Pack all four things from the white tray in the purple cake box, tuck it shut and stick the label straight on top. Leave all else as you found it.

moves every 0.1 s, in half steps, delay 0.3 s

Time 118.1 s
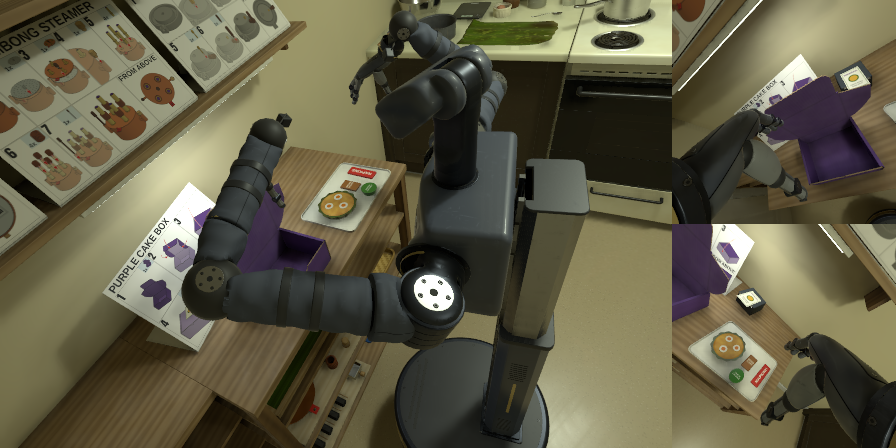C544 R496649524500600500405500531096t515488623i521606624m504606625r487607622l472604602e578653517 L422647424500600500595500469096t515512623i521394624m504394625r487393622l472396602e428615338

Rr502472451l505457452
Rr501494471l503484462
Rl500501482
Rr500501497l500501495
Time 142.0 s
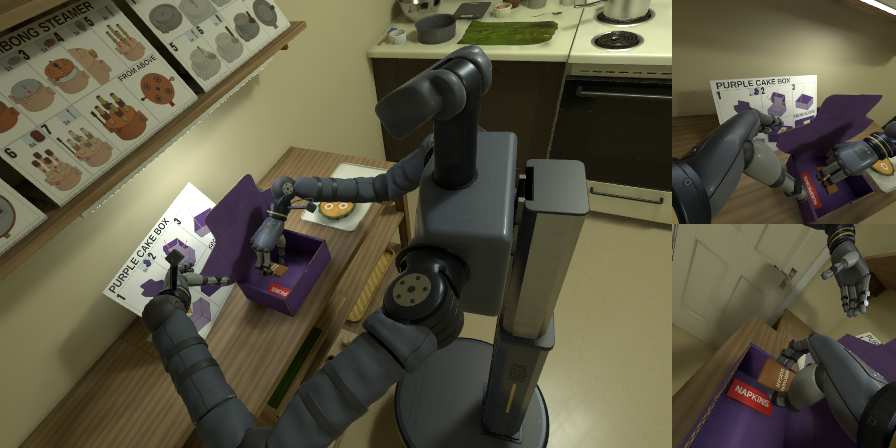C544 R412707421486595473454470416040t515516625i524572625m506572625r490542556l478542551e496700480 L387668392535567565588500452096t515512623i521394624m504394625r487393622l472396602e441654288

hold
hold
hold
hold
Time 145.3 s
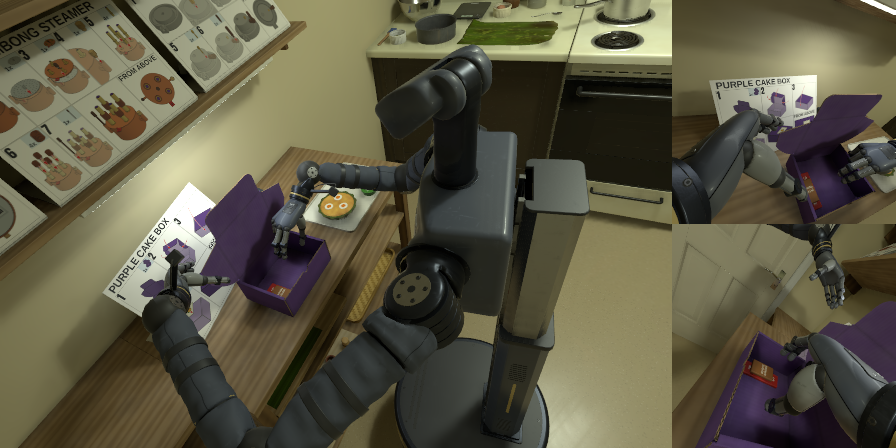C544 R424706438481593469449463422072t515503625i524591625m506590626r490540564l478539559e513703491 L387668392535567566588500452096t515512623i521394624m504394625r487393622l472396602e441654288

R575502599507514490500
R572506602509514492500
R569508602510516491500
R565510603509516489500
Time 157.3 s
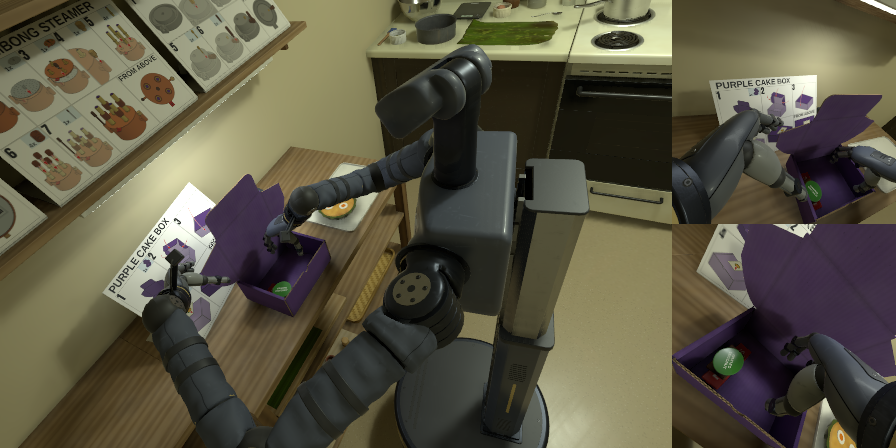C544 R419707437498600501405498531072t515503624i524590625m507590626r490540566l479538559e494692489 L387668392535567566588500452096t515512623i521394624m504394625r487393622l472396602e441654288

R557512619500466500500
R557518619499466499500
R556522617499466499500
R555526616500468500500
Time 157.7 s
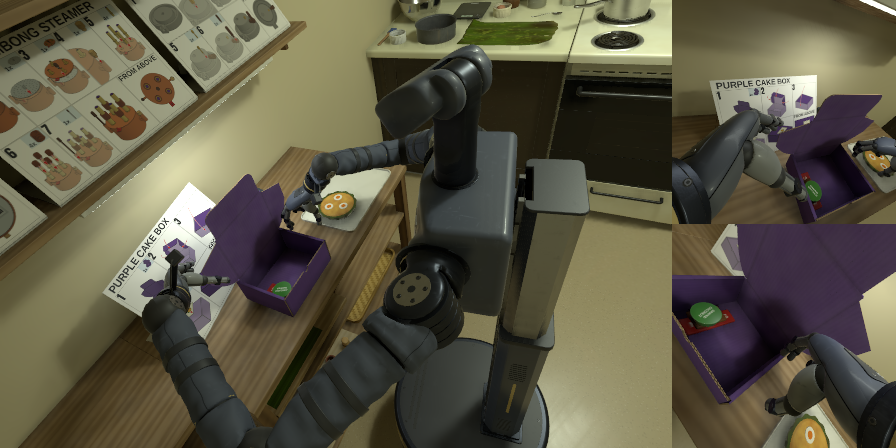C544 R433707466499600501400499503072t515503624i524590625m507590626r490540566l479538559e520687509 L387668392535567566588500452096t515512623i521394624m504394625r487393622l472396602e441654288

R555532613500468500500
R551538605500470500500
R532554571500480500500
R514564530499490499500
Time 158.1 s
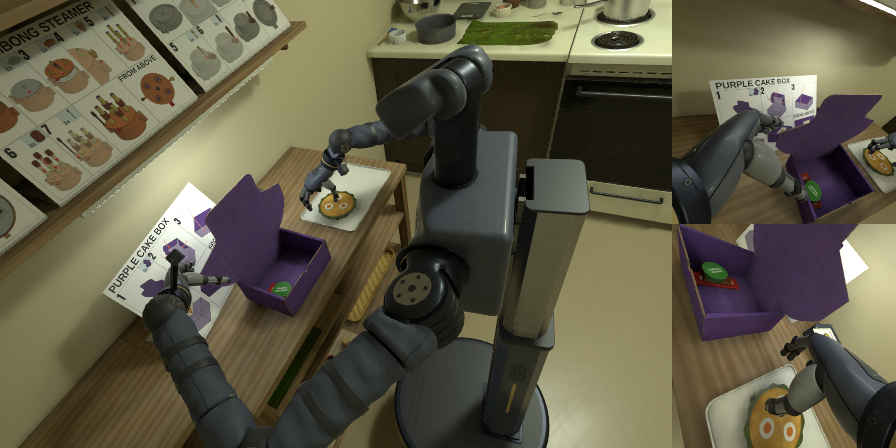C544 R445712491499600500402500478072t515503624i524590625m507590626r490540566l479538559e544672521 L387668392535567566588500452096t515512623i521394624m504394625r487393622l472396602e441654288

R504546504
hold
hold
hold
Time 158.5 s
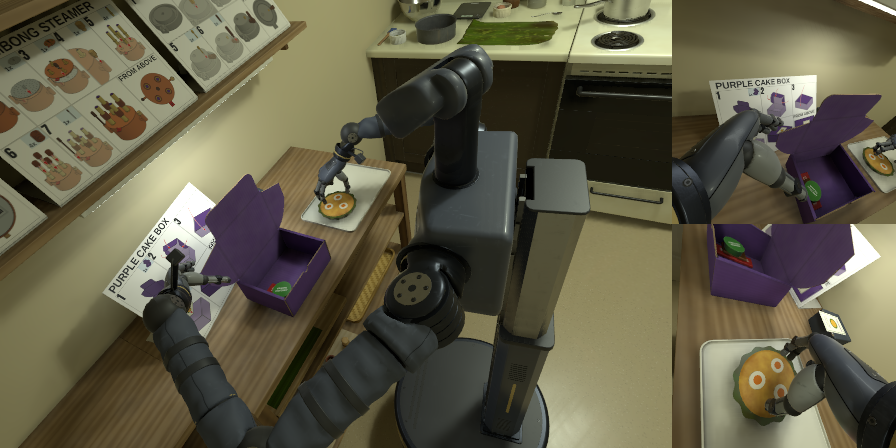C544 R453722506500600499407499463072t515503624i524590625m507590626r490540566l479538559e553667522 L387668393535567565588500452096t515512623i521394624m504394625r487393622l472396602e441654288

hold
Rt500495500i500507499m499503499r500500501
Rt499482498i499520494m499514497r499501515l500499504
R500500500t499471491i498529489m498525492r496524541l499507529
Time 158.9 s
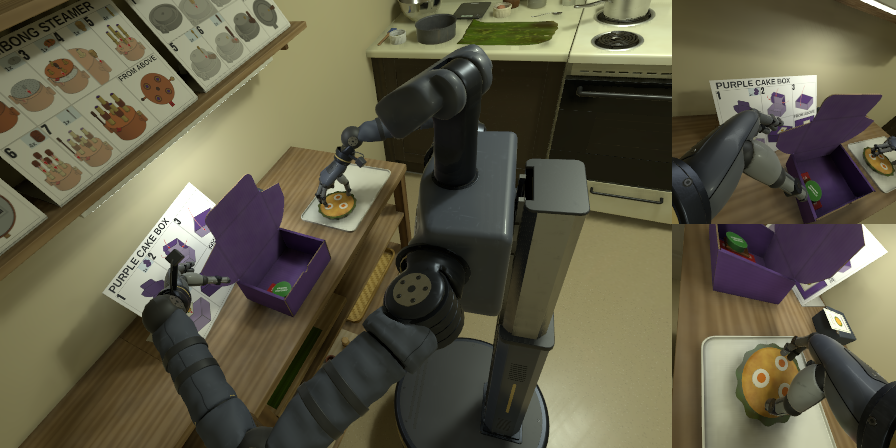C544 R453724506500600499407500463072t515503624i524590625m507590626r490540566l479538559e553667522 L387668392535567565588500452096t515512623i521394624m504394625r487393622l472396602e441654288

Rt501469485i497528486m498532486r494564545l494540546
Rt500477484i498520488r497582525l491580525
Rt499488489i499512491m499514492l491579497
Rt497495495m500508495r503529492l494550478
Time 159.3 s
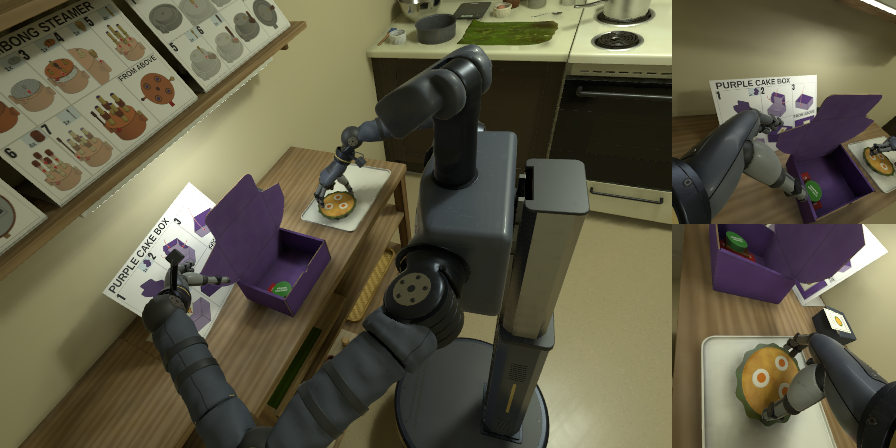C544 R453725506500600499407500463096t514486622i523608620m506603623r489542583l479537567e553667522 L387668392535567565588500452096t515512623i521394624m504394625r487393622l472396602e441654288

Rt500498498m500505497r502514493l499516486
R500502500r501509495l500505495
R501520501l501502498
R503540500
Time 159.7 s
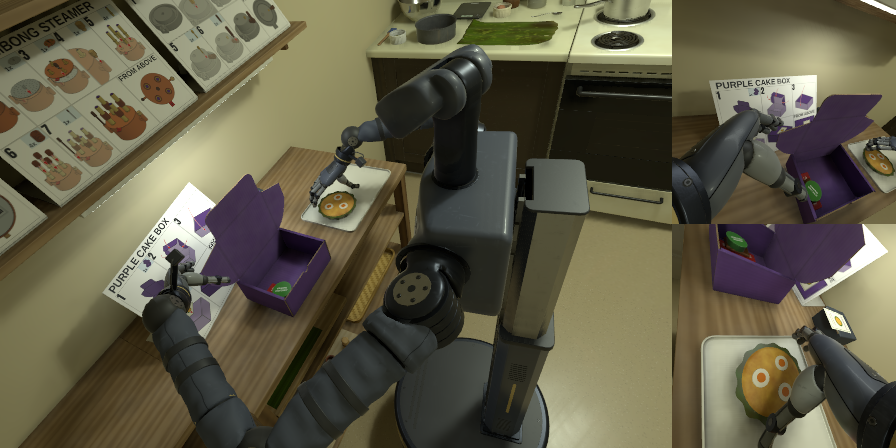C544 R453725506500600499407500463096t514464607i521629607m504628610r486622609l469620589e553668522 L387668392535567565588500452096t515512623i521394624m504394625r487393622l472396602e441654288

R501546499
R499538499
R500526500
R500518500
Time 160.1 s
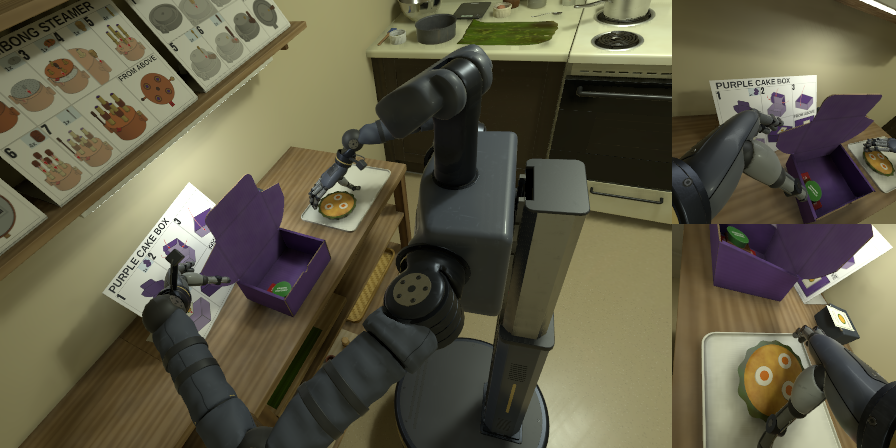C544 R453729506500600499407500463096t515463606i521630607m504630608r487631604l469625583e553669521 L387668392535567565588500452096t515512623i521394624m504394625r487393622l472396602e441654288

hold
hold
R500500500
hold
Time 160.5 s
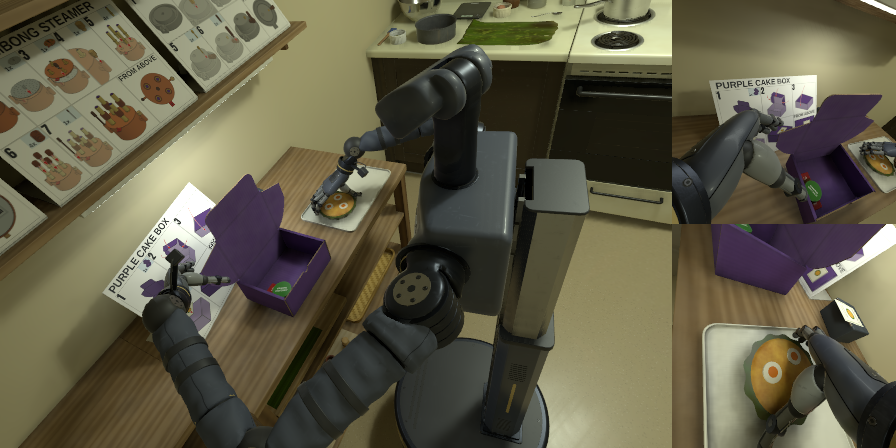C544 R453735506500600499407500463096t515463606i521630607m504630608r487631604l469625583e552672520 L387668392535567565588500452096t515512623i521394624m504394625r487393622l472396602e441654288

Rt500504504i500496504m500495504r500496504l501496505
Rt500511509i500488510m500488510r500488510l503490511
Rt500512509m500488510r500488510l502490511
Rt500509507i500493506m500488509r500487509l501489510
Rt501501501i500498501m500500499r500496503l500497503
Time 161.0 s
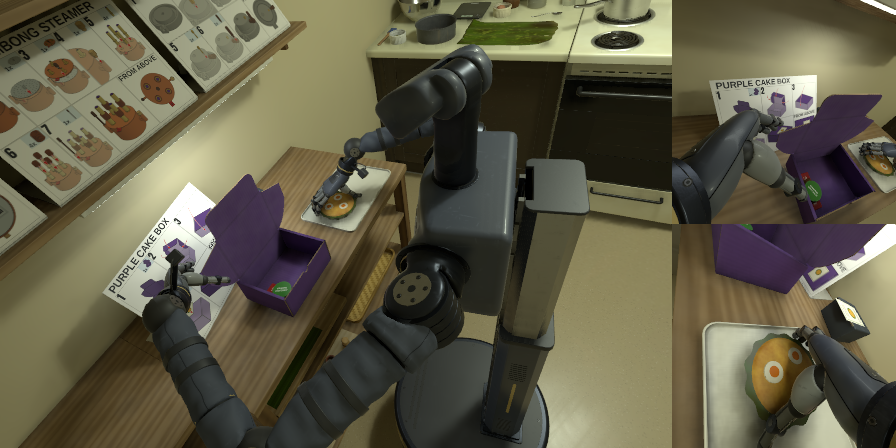C544 R453736506500600499407500463096t515465608i521628609m504628610r487629606l470623586e552673520 L387668392535567565588500452096t515512623i521394624m504394625r487393622l472396602e441654288

Rt500502500i500497501r500499501
Rt500505501i500495501m500501497r500499500
Rt499507503m500498500
Rt499508505i499494503m500497502l500499501
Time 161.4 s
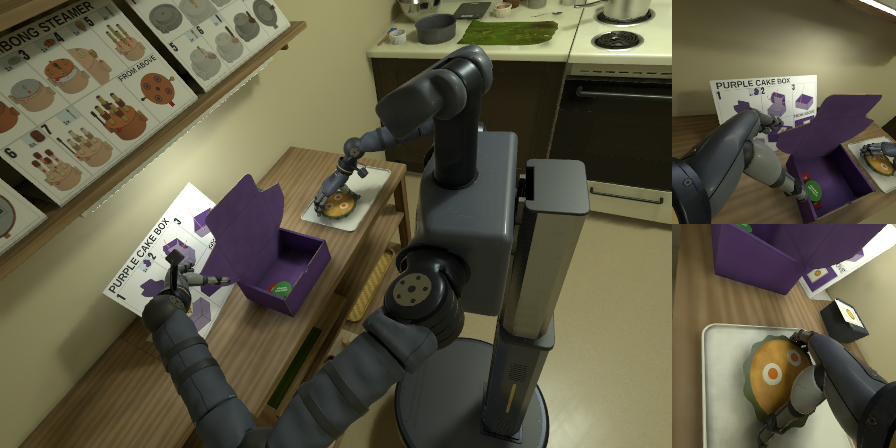C544 R452735506500600499407500463096t515469613i521623614m504620617r487618615l471613596e552672520 L387668392535567566588500452096t515512623i521394624m504394625r487393622l472396602e441654288

Rr501499500
Rt499506503i499493504m500496502l500498502
Rt499506503i500492505m500495502l500498502
Rt499506503i500492505
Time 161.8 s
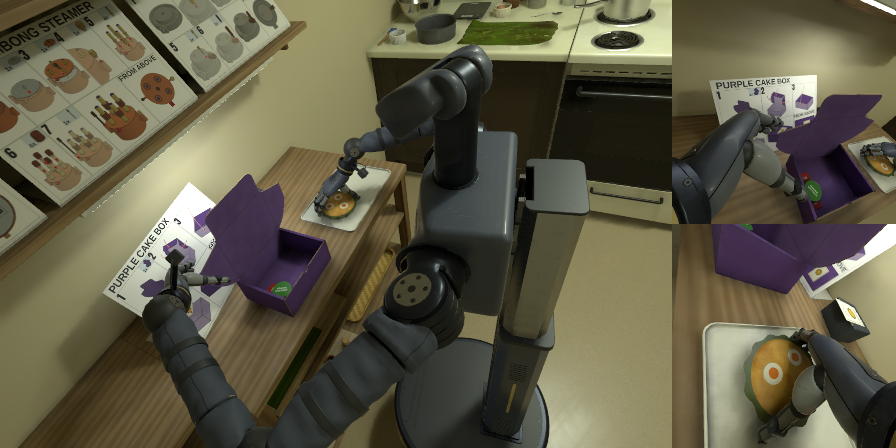C544 R453735506500600500407500463096t515473614i521622613m504620617r487618615l471613596e552673520 L387668392535567565588500452096t515512623i521394624m504394625r487393622l472396602e441654288

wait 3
Rt500506503i500491504m500497502l500498501
R500502500501500499500
hold
Rt500506502i500492504m500497501l500501499
R500500500
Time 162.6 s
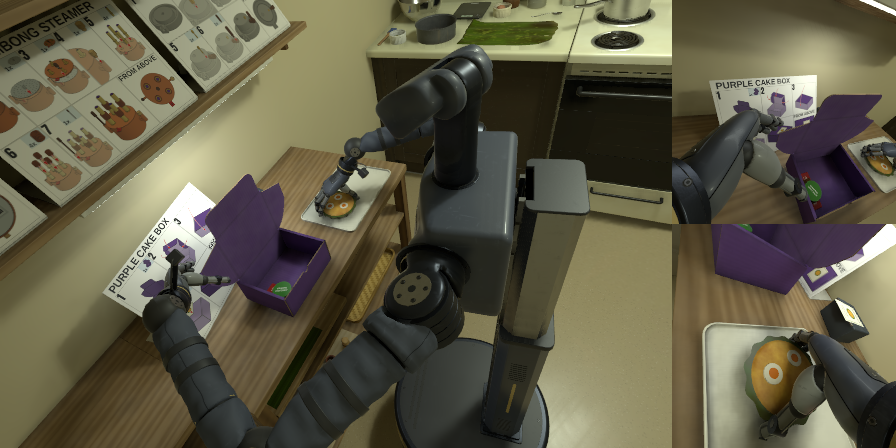C544 R453735506499600499407499463096t514475616i521619616m504616619r488618615l472610599e552672520 L387668392535567565588500452096t515512623i521394624m504394625r487393622l472396602e441654288

R500488500i500491504m500497501l499502499
R500474500
R500446500
R499422499
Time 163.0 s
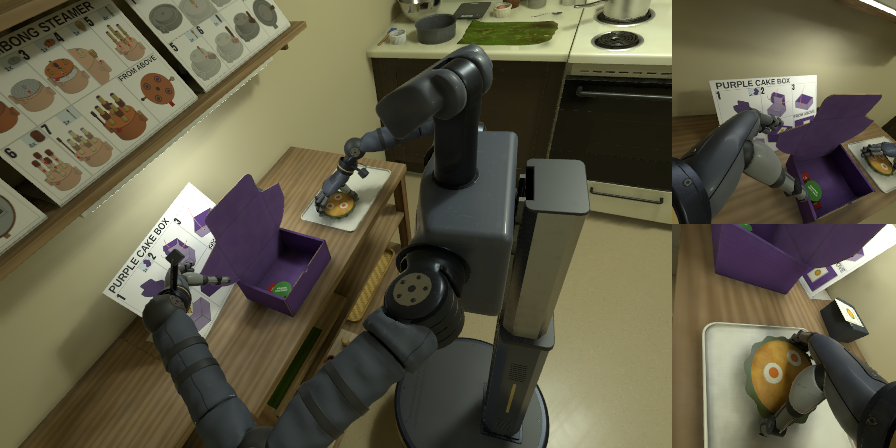C544 R453735506499600500407499463096t515479617i521618616m504614620r488618615l473605602e552672520 L387668392535567565588500452096t515512623i521394624m504394625r487393622l472396602e441654288

R496404493
R491402481
R476420454t499504502i500493504m500497502l500499501
R462444423
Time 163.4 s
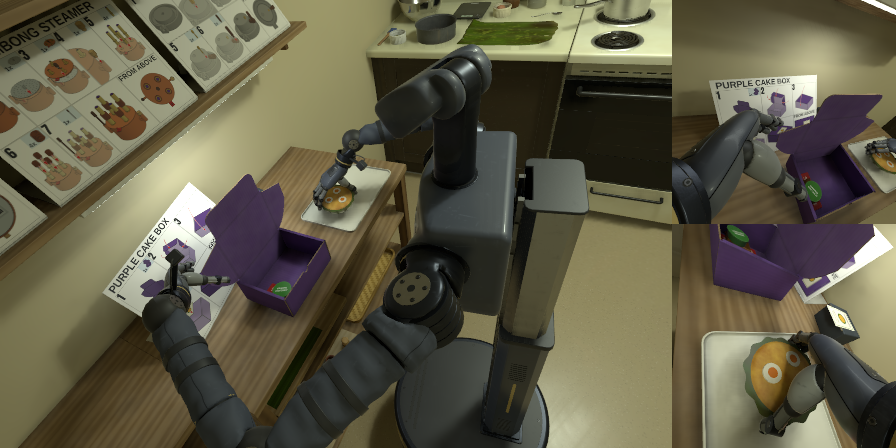C544 R453725507500600500407500463096t515480618i521616618m504613621r488618615l472607601e553668521 L387668393535567565588500452096t515512623i521394624m504394625r487393622l472396602e441654288

R451470399500502500500
R444484391
R444492389
R444492389499502501500
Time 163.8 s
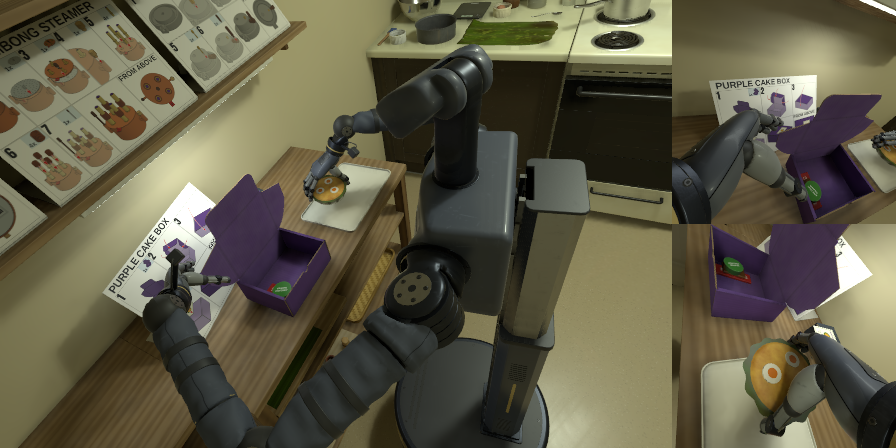C544 R448709497500600500407500463096t515480618i521615619m504612622r488618615l471606601e547668522 L387668393535567565588500452096t515512623i521394624m504394625r487393622l472396602e441654288

R447494389t500504501i500493503m499497501l500499501
R447494389t500505502i500492504m499496502l500498501
R447494389500502500500
R447492392
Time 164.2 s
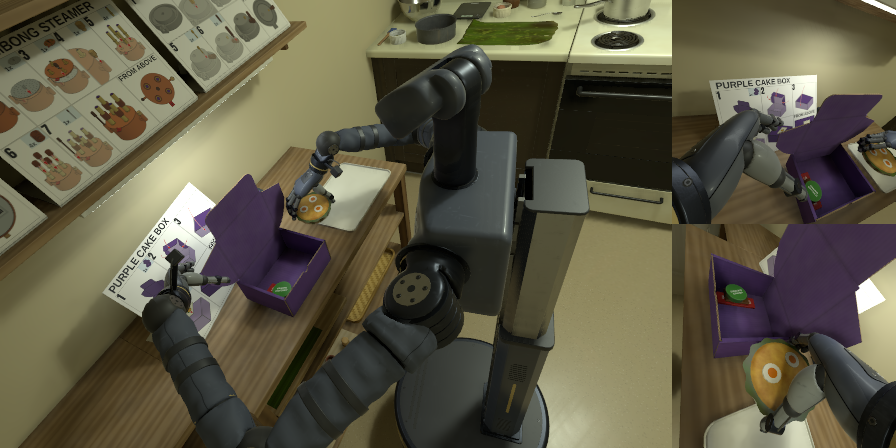C544 R436707474500600500406500465096t515482619i521614619m505611622r488618615l471606601e528680516 L387668392535567565588500452096t515512623i521394624m504394625r487393622l472396602e441654288

R453494407
R466494431
R483496461
hold
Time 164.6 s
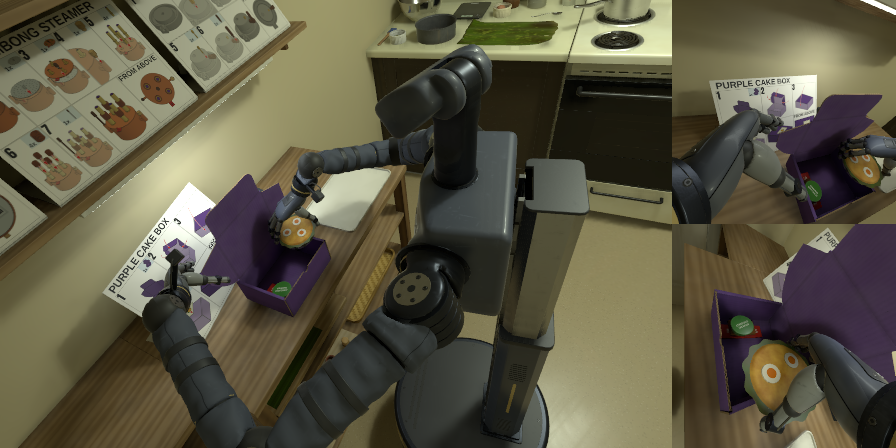C544 R425705450501600500406500466096t515482619i521613621m504610624r488618615l472601604e507686504 L387668392535567565588500452096t515512623i521394624m504394625r487393622l472396602e441654288

hold
hold
hold
hold
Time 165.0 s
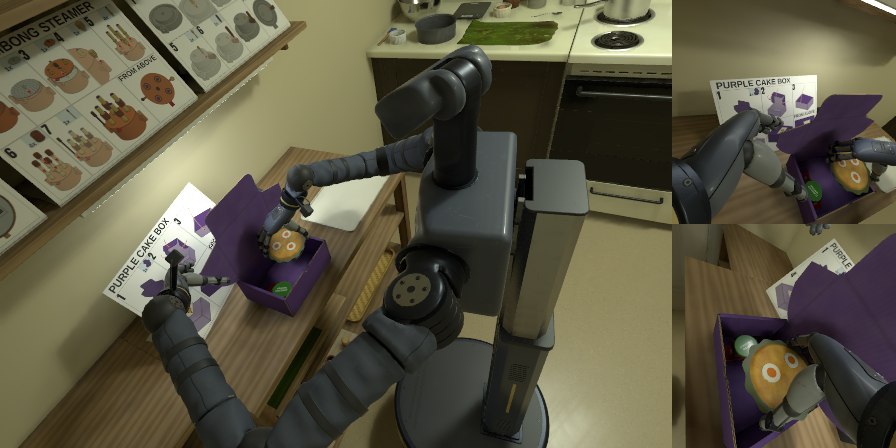C544 R420705440500600500406500466096t515483620i522613621m504610624r488618615l472601604e499687497 L387668392535567565588500452096t515512623i521394624m504394625r487393622l472396602e441654288

Rt498504501i499494502m501497500
Rt498507502i499492503m501494502l500501500
hold
hold
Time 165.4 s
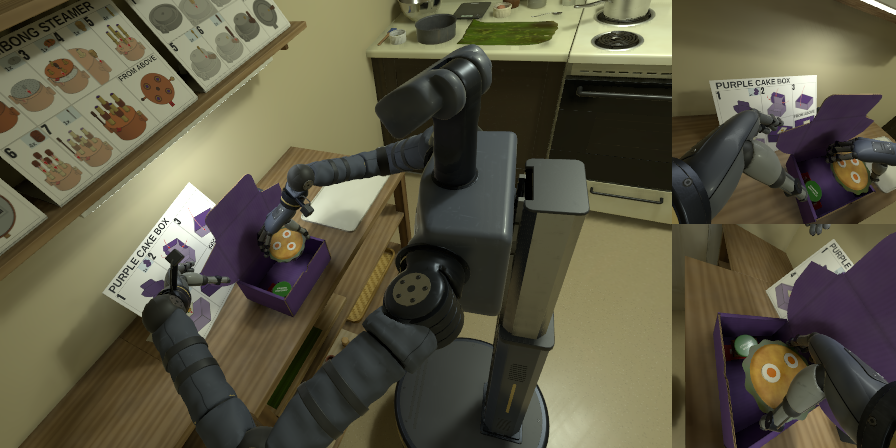C544 R420705441500600500406500466096t515484620i522612621m504609624r488618615l472601604e499687498 L387668392535567565588500452096t515512623i521394624m504394625r487393622l472396602e441654288

R498524504
R495552507
R497566506500502500500
R500566503
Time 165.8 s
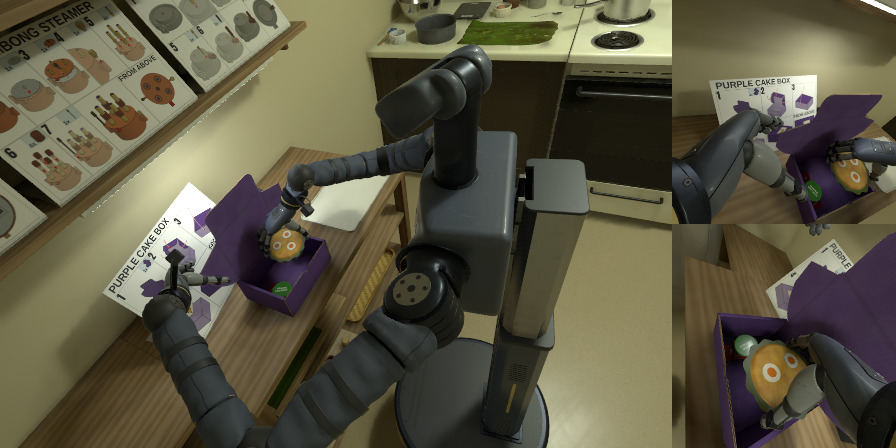C544 R420705441500600500406500466096t514485621i521612621m504609625r488618615l472602604e499687498 L387668392535567565588500452096t515512623i521394624m504394625r487393622l472396602e441654288

R500568500
R500566500
R501556499t500504501m500495501
R501544499
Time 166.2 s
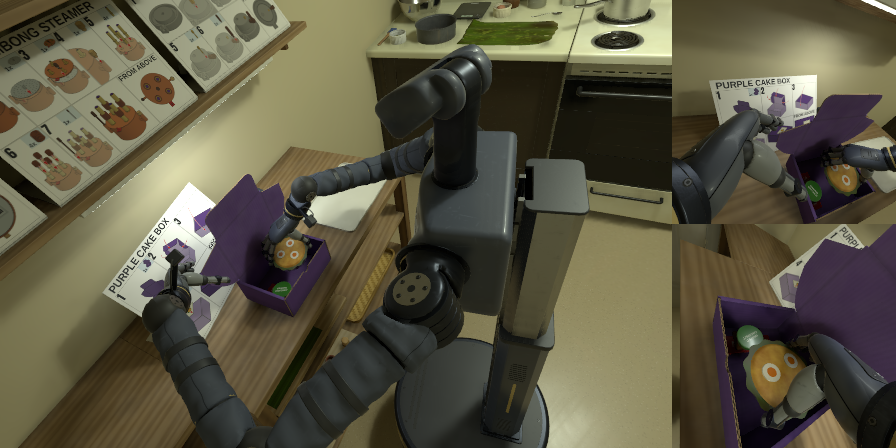C544 R419718442500600500406500467096t514486621i521611622m505608625r488618615l472602604e503692497 L387668393535567565588500452096t515512623i521394624m504394625r487393622l472396602e441654288

R500532500
R500522500
R500510500
hold
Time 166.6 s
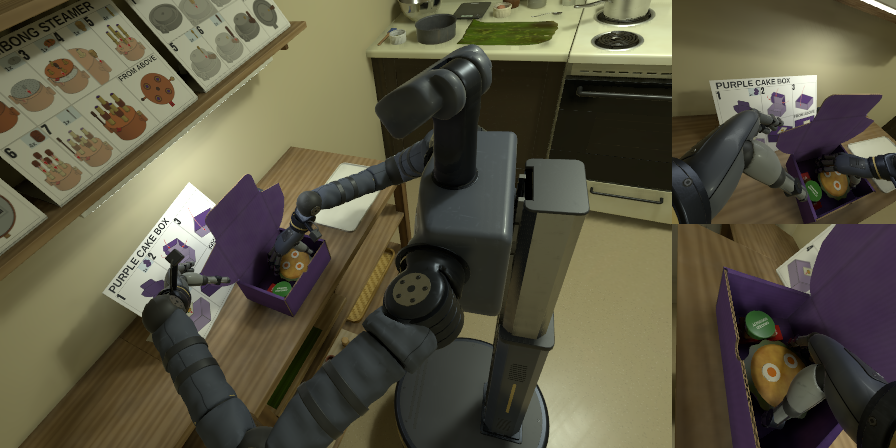C544 R419729442500600500406500467096t514487621i521611622m504608625r488618615l472602604e507696495 L387668392535567565588500452096t515512623i521394624m504394625r487393622l472396602e441654288

hold
R501502501t500502500i500496501m500498500
Rt500499500i500499500m500499500
Rt500498499i500502499m500502499r500502499l500502499
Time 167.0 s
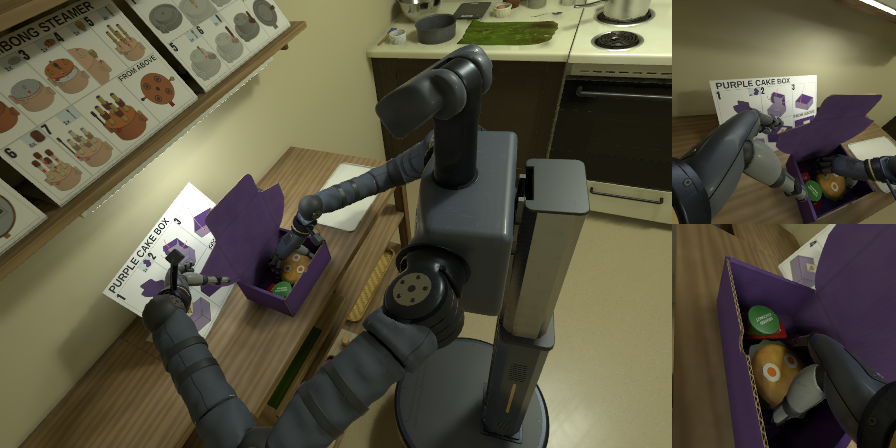C544 R419733442500600500406500467096t515487622i521611622m504608625r488618615l472602604e508697494 L387668392535567565588500452096t515512623i521394624m504394625r487393622l472396602e441654288

Rt500497498i500503498m500503498r500503498l500503498
Rt500497498i500504498m500504498r500505496l500504497
Rt499494497i500507495m500510494r500508494l500510493
Rt502486493i500511492m500511492r500510492l499516488
Rt503488494m500511491
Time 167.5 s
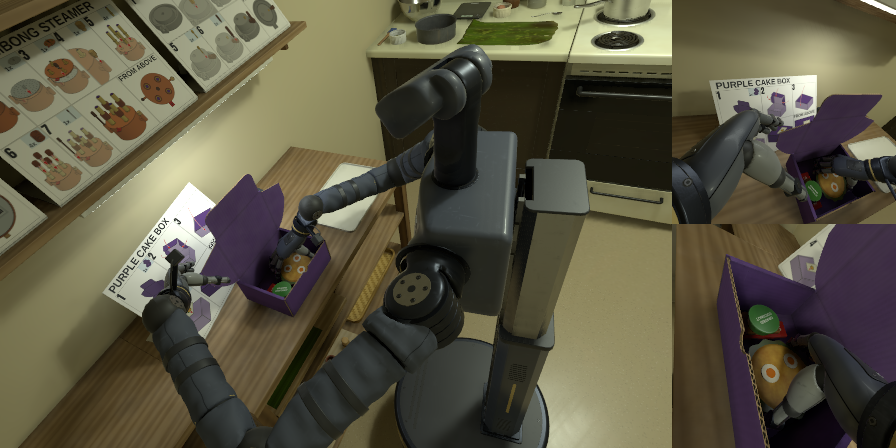C544 R419733442500600500406500467096t515484620i521613621m504609624r488619614l472604603e508697494 L387668392535567565588500452096t515512623i521394624m504394625r487393622l472396602e441654288

Rt500492495i500505496m500507494r500503498
Rr500498502l499504496
Rt498499499r500495504l499503497
hold
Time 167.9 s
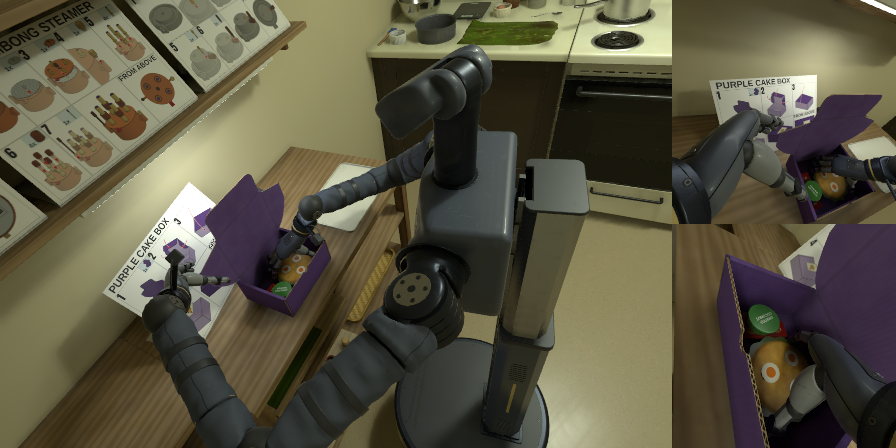C544 R419733442500600500406500467096t517472615i521623613m504621616r488629606l472616593e508697494 L387668392535567565588500452096t515512623i521394624m504394625r487393622l472396602e441654288

hold
hold
R500498500
hold
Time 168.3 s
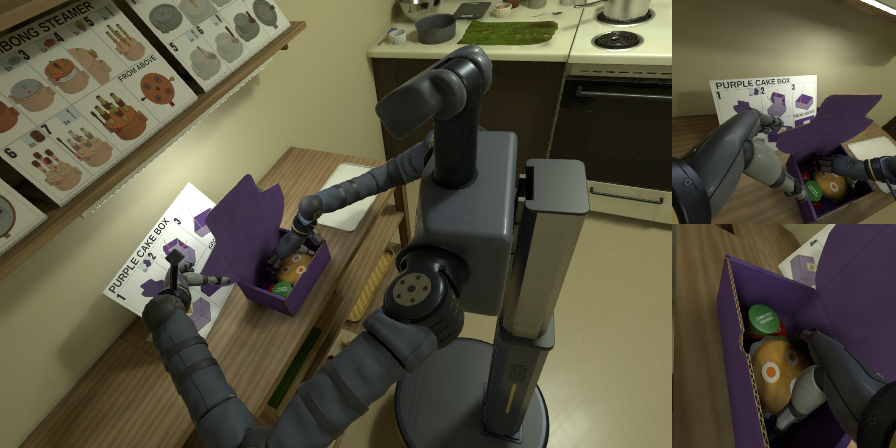C544 R419733442500600500406500467096t515469612i521624612m504625613r488625609l471620589e508697494 L387668392535567565588500452096t515512623i521394624m504394625r487393622l472396602e441654288

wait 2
R501488499
R501466499
R503436500e484476515
R507406496
R513396493
